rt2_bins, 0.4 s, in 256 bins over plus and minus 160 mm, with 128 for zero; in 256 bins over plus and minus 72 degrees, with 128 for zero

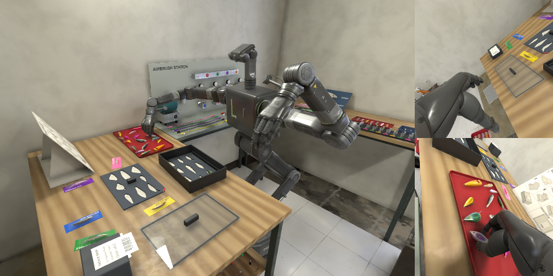R 488 -455 20, 1 0 -100, 59 81 0, 9, tips 15 29 125, 15 61 126, 7 44 74, -10 41 66, -21 39 60. L 350 491 330, 0 0 -100, -98 -17 0, 96, tips 15 12 123, 21 -106 124, 4 -106 125, -13 -107 122, -28 -104 102. Base. Camera 837 971 625, -44 -80 -41, -87 49 0

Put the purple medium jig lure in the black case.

0 128 128 136 128 128 128 255 128 133 127 129 124 127 128 128 125 128 128 124 129 128 125 128 128 128 128 128 128 0 128 128 128 128 128 128 128 128 128 128 128 128 128 128 128 128 128 128
